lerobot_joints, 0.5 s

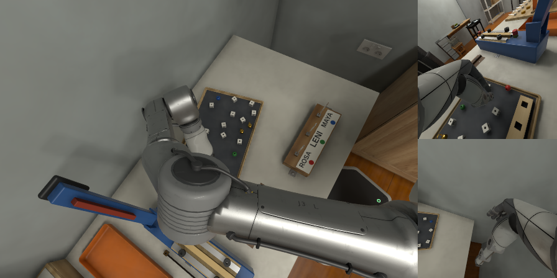R joints 108 49 -65 87 -100 92 -118, 624 -40 461, 0 0 -100, 100 0 0, 104, tips 9 -10 133, 25 112 135, 7 113 135, -11 113 131. L joints 87 60 -119 71 -64 91 10, 551 424 73, 3 14 -99, 99 -15 1, 0, tips 17 -42 133, 18 -61 134, 7 -47 74, -11 -44 66. Torso joints 708. Camera 331 442 778, 34 -12 -93, -63 -77 -13
{"right_j1.pos": 107.7, "right_j2.pos": 48.7, "right_j3.pos": -64.8, "right_j4.pos": 87.5, "right_j5.pos": -99.9, "right_j6.pos": 92.1, "right_j7.pos": -118.3, "right_grip.pos": 100, "right_thumb_x.pos": 8.8, "right_thumb_y.pos": -10.0, "right_thumb_z.pos": 133.1, "right_index_x.pos": 24.9, "right_index_y.pos": 112.3, "right_index_z.pos": 134.9, "right_middle_x.pos": 6.5, "right_middle_y.pos": 112.7, "right_middle_z.pos": 135.3, "right_ring_x.pos": -11.4, "right_ring_y.pos": 113.1, "right_ring_z.pos": 131.3, "left_j1.pos": 87.5, "left_j2.pos": 60.2, "left_j3.pos": -119.0, "left_j4.pos": 70.9, "left_j5.pos": -64.5, "left_j6.pos": 91.4, "left_j7.pos": 10.4, "left_grip.pos": 0, "left_thumb_x.pos": 17.4, "left_thumb_y.pos": -42.5, "left_thumb_z.pos": 132.7, "left_index_x.pos": 17.6, "left_index_y.pos": -61.1, "left_index_z.pos": 134.3, "left_middle_x.pos": 7.3, "left_middle_y.pos": -47.2, "left_middle_z.pos": 74.5, "left_ring_x.pos": -11.0, "left_ring_y.pos": -44.4, "left_ring_z.pos": 65.7, "t1.pos": 707.9}

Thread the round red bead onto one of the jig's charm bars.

{"right_j1.pos": 107.7, "right_j2.pos": 48.6, "right_j3.pos": -64.8, "right_j4.pos": 87.4, "right_j5.pos": -99.9, "right_j6.pos": 92.1, "right_j7.pos": -118.4, "right_grip.pos": 100, "right_thumb_x.pos": 8.8, "right_thumb_y.pos": -9.9, "right_thumb_z.pos": 133.1, "right_index_x.pos": 24.9, "right_index_y.pos": 112.2, "right_index_z.pos": 134.9, "right_middle_x.pos": 6.5, "right_middle_y.pos": 112.7, "right_middle_z.pos": 135.4, "right_ring_x.pos": -11.4, "right_ring_y.pos": 113.1, "right_ring_z.pos": 131.4, "left_j1.pos": 89.5, "left_j2.pos": 61.8, "left_j3.pos": -117.7, "left_j4.pos": 79.3, "left_j5.pos": -62.2, "left_j6.pos": 91.5, "left_j7.pos": 20.0, "left_grip.pos": 0, "left_thumb_x.pos": 16.8, "left_thumb_y.pos": -43.7, "left_thumb_z.pos": 134.1, "left_index_x.pos": 17.1, "left_index_y.pos": -58.7, "left_index_z.pos": 135.2, "left_middle_x.pos": 6.3, "left_middle_y.pos": -47.2, "left_middle_z.pos": 80.5, "left_ring_x.pos": -11.0, "left_ring_y.pos": -43.4, "left_ring_z.pos": 71.6, "t1.pos": 707.9}
